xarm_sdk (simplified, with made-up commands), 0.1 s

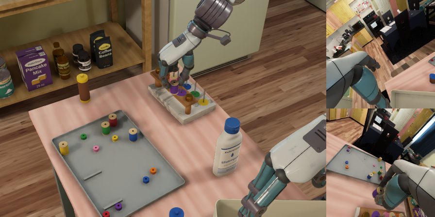R 537 -457 1060, 0 -1 -100, 98 -18 1, 10, tips 22 36 153, 23 78 155, 9 55 79. L 687 157 1330, 0 0 -100, -100 0 0, 119, tips 22 14 152, 30 -130 154, 6 -130 154. Base. Camera 1052 411 1886, -35 -64 -68, -88 47 2
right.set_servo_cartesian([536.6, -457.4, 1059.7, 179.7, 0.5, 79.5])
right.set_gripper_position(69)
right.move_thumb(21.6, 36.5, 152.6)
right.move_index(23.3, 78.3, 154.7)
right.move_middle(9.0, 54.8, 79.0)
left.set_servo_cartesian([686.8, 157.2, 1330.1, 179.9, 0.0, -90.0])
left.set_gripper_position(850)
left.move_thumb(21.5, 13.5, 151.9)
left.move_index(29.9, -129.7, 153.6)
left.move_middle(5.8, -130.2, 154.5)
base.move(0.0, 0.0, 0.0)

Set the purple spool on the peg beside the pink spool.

right.set_servo_cartesian([497.7, -486.1, 1076.0, 180.1, 0.3, 79.5])
right.set_gripper_position(0)
right.move_thumb(23.0, 45.6, 150.5)
right.move_index(24.3, 69.0, 152.3)
right.move_middle(9.0, 54.9, 79.0)
left.set_servo_cartesian([686.7, 157.6, 1330.4, 179.9, 0.0, -90.0])
base.move(-0.1, 0.2, 0.0)
